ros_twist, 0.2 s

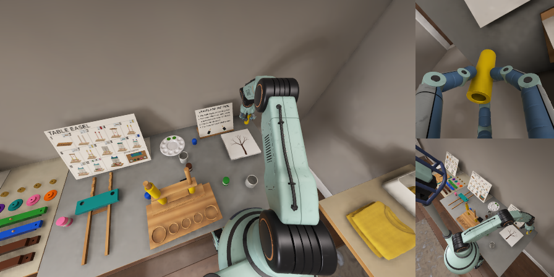R 637 -289 882, 16 -31 -94, 88 48 -1, 27, tips 0 -22 146, 15 9 146, -21 12 146. Base. Head -17 53. Camera 40 188 1562, 58 -18 -79, -30 -96 0

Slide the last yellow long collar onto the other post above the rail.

twist: {linear: {x: -0.065, y: 0.078, z: 0.078}, angular: {x: 0.00, y: 0.00, z: -0.29}}
gripper: {position: 0.012}
thumb: {thumb_x: 0.000, thumb_y: 0.000, thumb_z: 0.000}
index: {index_x: 0.000, index_y: 0.000, index_z: 0.000}
middle: {middle_x: 0.008, middle_y: -0.003, middle_z: 0.000}
cmd_vel: {linear: {x: 0.000, y: 0.000}, angular: {z: 0.00}}
head: {pan: 0.00, tilt: 0.00}
